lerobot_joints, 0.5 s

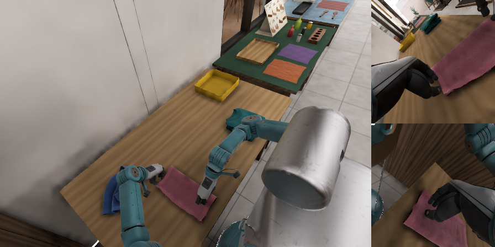R joints 64 21 -75 120 59 -69 3, 330 53 872, 0 0 -100, 4 100 0, 17, tips 16 31 124, 21 62 125, 4 65 125. L joints 75 29 -67 70 97 -70 -57, 564 116 867, 0 0 -100, -4 100 0, 19, tips 15 -30 124, 21 -64 125, 4 -64 125. Torso joints 268. Base. Camera 167 311 1719, 45 -49 -75, -78 -62 -7
{"right_j1.pos": 63.9, "right_j2.pos": 21.2, "right_j3.pos": -75.5, "right_j4.pos": 120.3, "right_j5.pos": 59.2, "right_j6.pos": -69.0, "right_j7.pos": 2.9, "right_grip.pos": 18, "right_thumb_x.pos": 15.5, "right_thumb_y.pos": 31.2, "right_thumb_z.pos": 123.6, "right_index_x.pos": 21.2, "right_index_y.pos": 62.1, "right_index_z.pos": 125.1, "right_middle_x.pos": 4.3, "right_middle_y.pos": 64.5, "right_middle_z.pos": 125.0, "left_j1.pos": 74.8, "left_j2.pos": 28.8, "left_j3.pos": -66.6, "left_j4.pos": 69.6, "left_j5.pos": 96.6, "left_j6.pos": -70.5, "left_j7.pos": -56.7, "left_grip.pos": 20, "left_thumb_x.pos": 15.5, "left_thumb_y.pos": -30.0, "left_thumb_z.pos": 124.0, "left_index_x.pos": 21.0, "left_index_y.pos": -63.8, "left_index_z.pos": 125.3, "left_middle_x.pos": 3.8, "left_middle_y.pos": -64.0, "left_middle_z.pos": 125.3, "t1.pos": 267.7, "forward.pos": 0.0, "left.pos": 0.0, "turn_left.pos": 0.0}

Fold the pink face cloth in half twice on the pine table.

{"right_j1.pos": 61.9, "right_j2.pos": 15.8, "right_j3.pos": -78.8, "right_j4.pos": 117.0, "right_j5.pos": 54.9, "right_j6.pos": -68.1, "right_j7.pos": 3.4, "right_grip.pos": 11, "right_thumb_x.pos": 15.9, "right_thumb_y.pos": 35.7, "right_thumb_z.pos": 122.9, "right_index_x.pos": 20.7, "right_index_y.pos": 57.6, "right_index_z.pos": 124.5, "right_middle_x.pos": 4.4, "right_middle_y.pos": 60.4, "right_middle_z.pos": 124.8, "left_j1.pos": 73.6, "left_j2.pos": 25.3, "left_j3.pos": -67.0, "left_j4.pos": 65.0, "left_j5.pos": 96.1, "left_j6.pos": -69.9, "left_j7.pos": -60.6, "left_grip.pos": 12, "left_thumb_x.pos": 15.2, "left_thumb_y.pos": -34.9, "left_thumb_z.pos": 122.9, "left_index_x.pos": 21.0, "left_index_y.pos": -59.8, "left_index_z.pos": 124.5, "left_middle_x.pos": 3.8, "left_middle_y.pos": -60.1, "left_middle_z.pos": 123.8, "t1.pos": 267.7, "forward.pos": -0.1, "left.pos": 0.0, "turn_left.pos": 0.0}
